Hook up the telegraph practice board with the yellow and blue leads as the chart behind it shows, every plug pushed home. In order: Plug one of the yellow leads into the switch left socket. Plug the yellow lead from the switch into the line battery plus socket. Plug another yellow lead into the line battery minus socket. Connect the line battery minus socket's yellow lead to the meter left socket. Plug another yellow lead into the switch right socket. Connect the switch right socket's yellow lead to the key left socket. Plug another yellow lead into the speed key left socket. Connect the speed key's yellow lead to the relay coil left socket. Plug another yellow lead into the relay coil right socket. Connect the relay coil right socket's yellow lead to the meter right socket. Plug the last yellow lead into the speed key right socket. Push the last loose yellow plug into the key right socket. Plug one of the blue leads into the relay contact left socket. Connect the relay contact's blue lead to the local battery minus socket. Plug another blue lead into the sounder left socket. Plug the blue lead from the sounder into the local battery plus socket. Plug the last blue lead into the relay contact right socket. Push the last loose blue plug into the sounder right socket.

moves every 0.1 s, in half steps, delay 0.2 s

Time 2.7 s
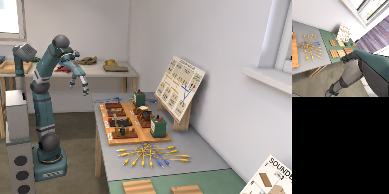C519 R428601547500600500575500434096t515488623i521606624m504606625e361618601

hold
Rm500498500
Ri498500500m500481499
Ri496500500m500456485
Ri495500500m501446462
Rm502461457
Ri498500500m502484470
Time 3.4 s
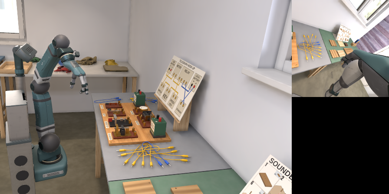C519 R428601547500600500575500434085t515488623i518605624m504571616e361618601

Rm501496488
Rm500499493
hold
Rm500500497 B502500495
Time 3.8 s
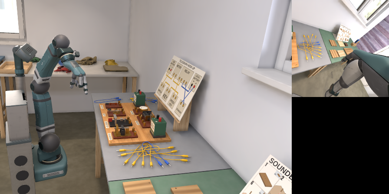C519 R428601547500600500575500434072t515488623i516605624m506544578e361618601

B507500482
B511500471
B511500473
B506500486
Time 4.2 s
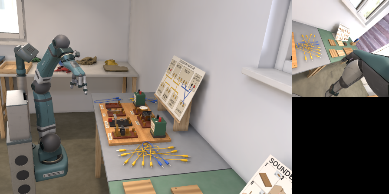C519 R429601546500600500573500431072t515488623i515606624m506544574e363618601

hold
hold
hold
hold
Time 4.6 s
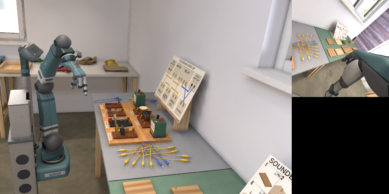C519 R429601544500600500570500429072t515488623i515606624m506544574e366618602

R500498500 B500500500
R500492500e500492500
R500486500e500484500
R500478500e498476501
R500472500e498470501
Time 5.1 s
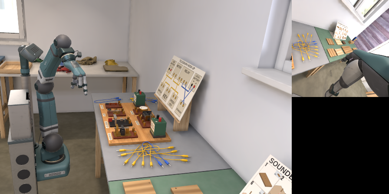C519 R429600544500600500570500429072t515488623i515606624m506544574e366617602

R500464500e500464500
R500458500e503460496
R502452499e506458494
R502450499e506458494
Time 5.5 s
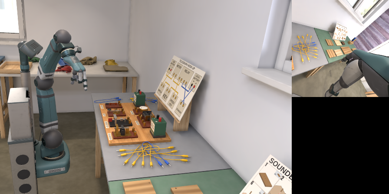C519 R429594544500600500570500429072t515488623i515606624m506544574e366611602

R500454500e503458496
R500460500e500460500
R500460500e500460500
R500460500e500460500
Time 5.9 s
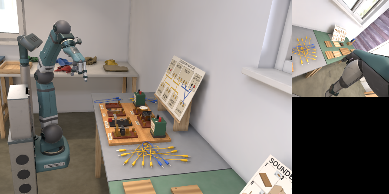C519 R429583544500600500570500429072t515488623i515606624m506544574e368601601

R500462500e498460501
R500460500e498460501
R500460500e498460501
R500460500e500460500
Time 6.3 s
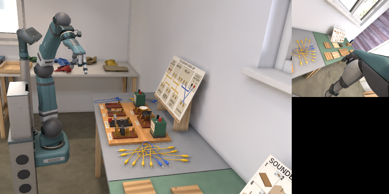C519 R429575544500600501570500429072t515488623i515606624m506544574e368592601

R500460500e500460500
R500460500e498460501
R500458500e500458500
R500460500e498458501
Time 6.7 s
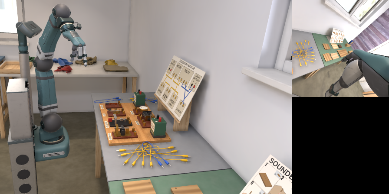C519 R429565544500600500570500429072t515488623i515606624m506544574e368584601

R500458500e500458500
R500458500e500458500
R500458500e500458500
R500460500e498458501
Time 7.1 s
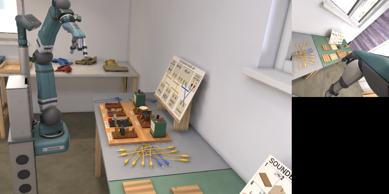C519 R429556544500600500570500429072t515488623i515606624m506544574e368574601

R500460500e500460500
R500462500e500460500
R500460500e500460500
R500460500e500460500
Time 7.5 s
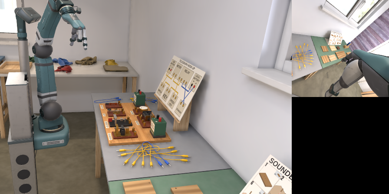C519 R429547544500600500570500429072t515488623i515606624m506544574e367565601

R500460500e500460500
R500462500e500460500
R500460500e500460500
R500460500e500460500
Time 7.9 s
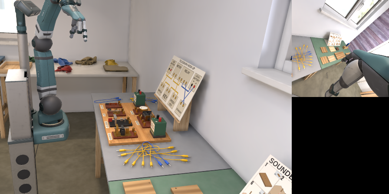C519 R429538544500600500570500429072t515488623i515606624m506544574e367556601

R502462499e500460500
R502462499e498460501
R500460500e498458501
R500462500e497460504
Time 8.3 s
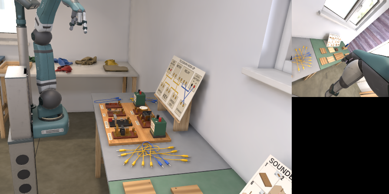C519 R429530544500600500570500429072t515488623i515606624m506544574e367548601

R500468500e494462506
R500474500e494466506
R500482500e497478504
R500490500e500490500
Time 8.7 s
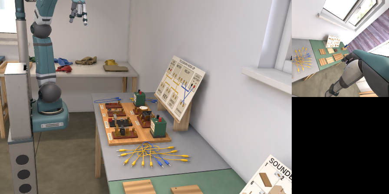C519 R429522544500600501570500429072t515488623i515606624m506544574e367539602

hold
hold
hold
R507504512502494504500t500510501i500490501
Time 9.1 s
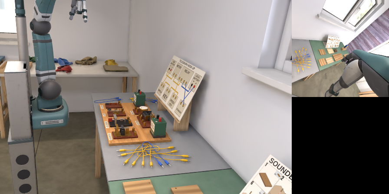C519 R429519544500600500570500429072t515488623i515606624m506544574e366536603

R521514525506486506500t500512501i500489501
R542530527507480508500t500513500i500487499
R564548525507476508500t500510496i499487489
R584568520506476506500t500511490i500485483
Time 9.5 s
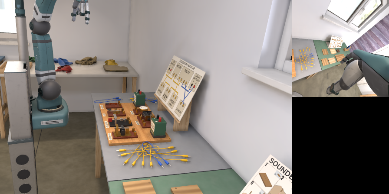C519 R432522548497600503575504434056t515498624i516595625m506544574e366536602

R596582518506476506500t501512484i501489486
R600592516505478504500t501510486i502490493
R598596517501480502500t501512492i502490498
R592600523500482500500t501510497i501495499
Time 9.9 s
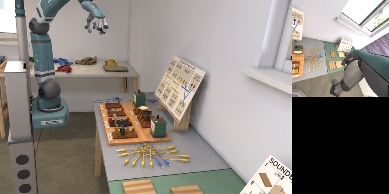C519 R450537551490599506585511449032t516514612i516577609m506544574e367535598

R585602527500482500500t501510499i500495500
R583608530500484500500t500500499i500498499
R578610535502484499500t500504498i502490497m500500497
R571610539501484497500t500501500i500498500m500499500
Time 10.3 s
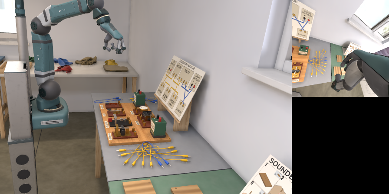C519 R469560556488599505591513462015t517526606i517568608m506544574e370535594

R565612544500484496500t500502501m500500501
R556614549500486496500t500502500i500498500m500500501
R552616554500486496500t501510496i502490495m500500497
R545616557500484496500t500501500i500501501m500500501
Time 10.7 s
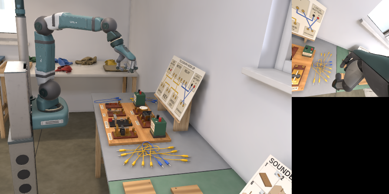C519 R484584564488599503595512473012t517527606i518565607m506543574e375534591

R541616562499484494500m500500501
R536614567499484494500
R530612572501482493500
R527610579500482491500
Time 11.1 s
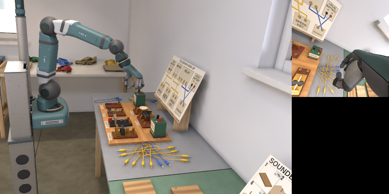C519 R493609576491600501598510485009t517530606i518564608m506543574e383534590

R524604582500482488500
R522588577501482490500
R519568567500484491500
R515548553501488493500
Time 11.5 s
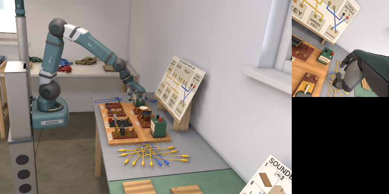C519 R499633592496600500600504498010t517529606i518565608m506543574e393535590

R512530539502492495500
R507518526
R504510516501498497500
R502504508
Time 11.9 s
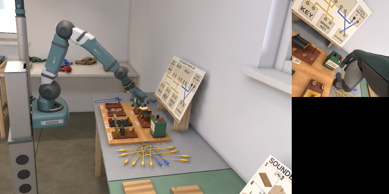C519 R502642602500600500600500507010t517529606i518565608m506543574e402537592

R500502504
hold
R501500502
hold
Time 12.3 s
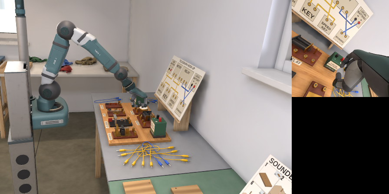C519 R502643603501600500600499507010t517529606i518565608m506543574e403538592

hold
R494500485504506498500
R487504468505514497500
R479514452511524496500
R476524443515534494500
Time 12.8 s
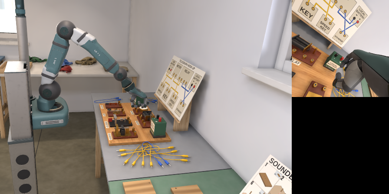C519 R502643601502600501600498504010t517529606i518565608m506543574e402538592

R473532430519540492500
R470538423519542492500
R468542420518542490500
R467544418519544489500
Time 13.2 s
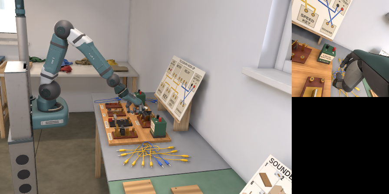C519 R496649589509599512597494477011t517529606i518565608m506543574e400537589

R467546418519544489500
R467548418518544488500
R467550418518544488500
R465550419518542488500
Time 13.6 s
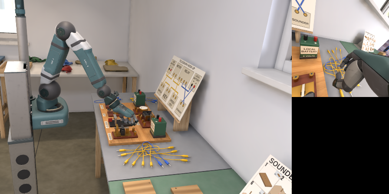C519 R490658573522595522584493446011t517529606i518565608m506543574e404538585

R465550419517542486500
R464548422516542484500
R469542430515538485500
R473536442512530489500
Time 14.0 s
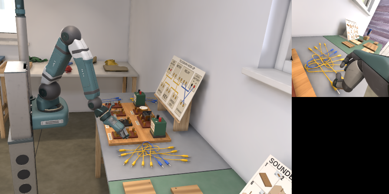C519 R484669556540588525561495421011t517529606i518565608m506543574e412542577

R480528454507522492500
R486518466504514495500
R490510478501508497500
R492506486500504500500
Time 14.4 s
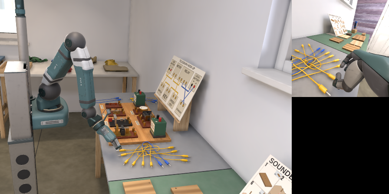C519 R479676546552583522543498410011t517529606i518565608m506543574e420548568

R495504491500502500500
hold
hold
hold
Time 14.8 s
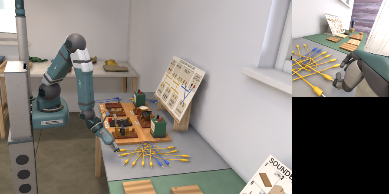C519 R478677543553582521540498408011t517529606i518565608m506543574e421550566

R512510505497492506500t500497500i500502500
R525520512493484513500
R530526518492480515500t500498500
R533530519491478516500
R529536516492480514500
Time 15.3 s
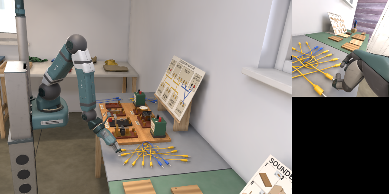C519 R480679544548585522545498411013t517527606i518567608m506543574e423551566

R523540513494484510500
R513532507496490505500
R504522503
R501512502500500500500
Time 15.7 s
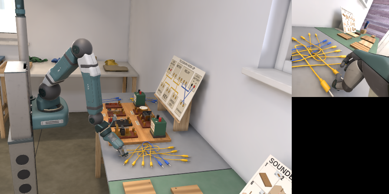C519 R486687547535591523558498419014t517526606i518567608m506543574e430556566

R500508500
hold
R498502501
hold
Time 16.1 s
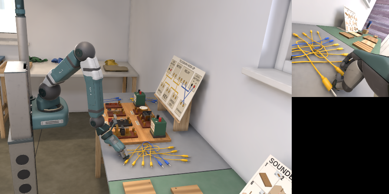C519 R487691548534591523559498420014t518526606i518567608m506543574e432559565

Rt499500501
Rt500502501i500497500
Rt500504501i500495500
Rt500504500i500495500
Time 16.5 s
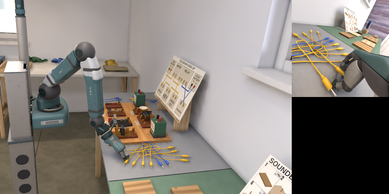C519 R486691548534591523559498420014t518527606i518567608m506543574e432559565

Ri501495500
Rt499503500i500497500
hold
Rt499499500i500498499
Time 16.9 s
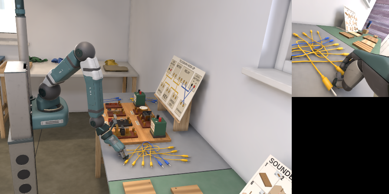C519 R486691548534591523559498420007t518530606i518562608m506543574e432559565

Rt500503498i501494497m500500499
Rt501509496i502489494m500500497
Rt501513494i502487493m500500497
Rt500507497i501493497m500500497
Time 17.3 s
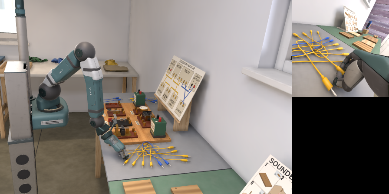C519 R486691548534591523559498420004t518532606i518559607m506543574e432559565

Rt500503499i500496499m500500497
Rt500500501i500499500m500500497
Rt500499501i500499500m500500497
hold
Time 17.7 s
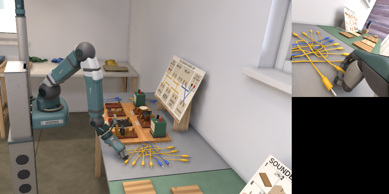C519 R486691548534591523559498420000t518535605i519557607m506543570e432559565

R503500496493490508500m500501499
R504500491483476519500m500501500
R507500487478468523500m500500501
R509500488477466521500m500500502
